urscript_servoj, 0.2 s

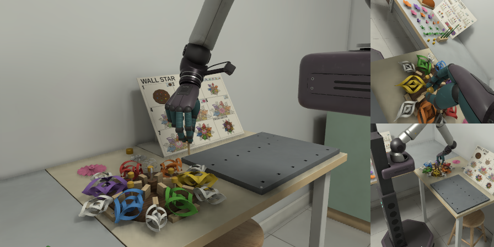R joints 3 57 4 92 -144 -56 35, 474 96 121, 0 0 -100, -46 89 0, 8, tips 15 36 124, 24 58 125, 6 59 125, -10 43 56, -22 42 51. Torso joints 836. Base. Camera -92 581 339, 74 -62 -24, -65 -76 -3
servoj([0.0444, 0.9915, 0.0649, 1.5993, -2.5127, -0.9767, 0.6172])
rq_move(235)
set_thumb([0.015, 0.036, 0.124])
set_index([0.024, 0.058, 0.125])
set_middle([0.006, 0.059, 0.125])
set_ring([-0.010, 0.043, 0.056])
set_little([-0.022, 0.042, 0.051])
set_torso([0.836])
set_base([0.000, 0.000, 0.0000])

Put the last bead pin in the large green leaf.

servoj([-0.2076, 1.0255, 0.0259, 1.5184, -2.5613, -1.0682, 0.5839])
rq_move(255)
set_thumb([0.016, 0.048, 0.119])
set_index([0.023, 0.051, 0.123])
set_middle([0.006, 0.052, 0.122])
set_ring([-0.010, 0.044, 0.055])
set_little([-0.021, 0.042, 0.051])
